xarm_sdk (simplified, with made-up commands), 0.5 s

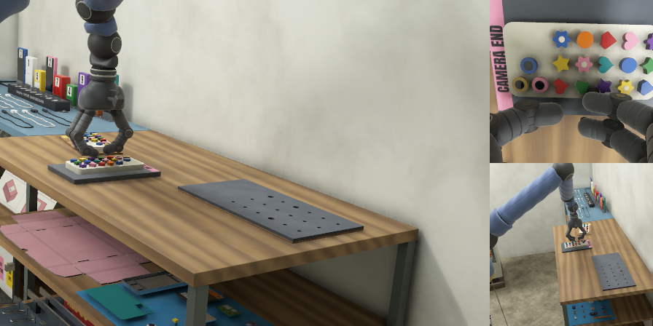R 719 -508 34, 1 0 -100, -43 90 -1, 17, tips 0 -20 158, 15 21 161, -15 18 160. Base. Camera -1001 -502 429, 95 -20 -22, -18 -98 9
arm.set_servo_cartesian([719.4, -508.2, 34.4, -179.5, 0.6, -154.3])
arm.set_gripper_position(97)
arm.move_thumb(0.0, -20.2, 158.3)
arm.move_index(15.2, 20.9, 160.7)
arm.move_middle(-15.2, 18.2, 159.6)
base.move(0.0, 0.0, 0.0)

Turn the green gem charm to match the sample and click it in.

arm.set_servo_cartesian([720.8, -514.1, 34.6, -179.5, 0.6, -154.3])
arm.set_gripper_position(18)
arm.move_thumb(0.0, -20.5, 158.9)
arm.move_index(15.2, 14.0, 157.7)
arm.move_middle(-15.2, 17.8, 159.5)
